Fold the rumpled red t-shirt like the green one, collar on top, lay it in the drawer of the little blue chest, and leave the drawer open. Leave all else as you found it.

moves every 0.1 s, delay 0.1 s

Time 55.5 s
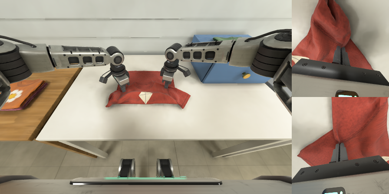C552 R531606355501600503464503407002e579528305 L467606348498600503444497583003e414531303 E500552

R502486494499498500500 L499486497499503500500
R502485493499498500500 L499484497499504499500
R501484492499497501500 L500483496499505499500
R502483492498497501500 L500483495499505499500
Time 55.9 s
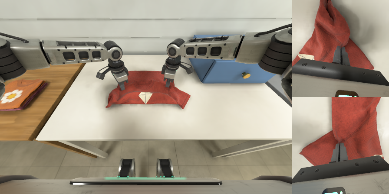C552 R532600352501600502467502406002e582525304 L467600347499600501448498585003e412528303 E500552

R502483490498497500500 L499483495499505499500e495489497
R502481487499496501500e511487494 L499482492499507499500
R502480483500495502500 L500480487500509498500
R502478480500495503500 L500477484501510497500
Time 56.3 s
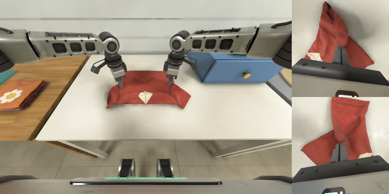C552 R533592348500600500472500404002e586520302 L467592344501600500456500590003e410523301 E500552

R502477477500494504500 L500477482501510497500
R502475476500493504500 L500476480500511497500
R503475475500493503500 L500475478500512496500
R502476475500493503500 L500476478501512496500
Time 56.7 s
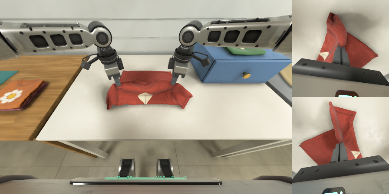C552 R533582338494600500481499402002e595516297 L467582337505600501470501595003e403520297 E500552

R502477475500493504500 L500477479501512497500
R502479477500494503500e515490486 L500478480500511497500
R502481479500495503500 L500480482500510497500
R501484483500495502500 L500484485500508498500
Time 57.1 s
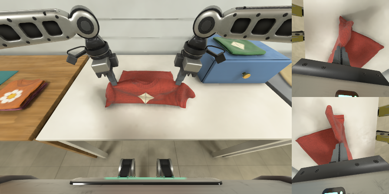C552 R534572328490599501491500400002e602512291 L466572327511599501487500599003e397517292 E500552

R501487487500496502500 L500488488500506498500
R501493493 L500493494500504499500
R500498497
R500500500
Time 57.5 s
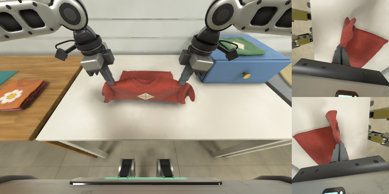C552 R535567322487599500496500400002e605510287 L466566322514599500497500600003e394515290 E500552

L500500500
hold
hold
hold
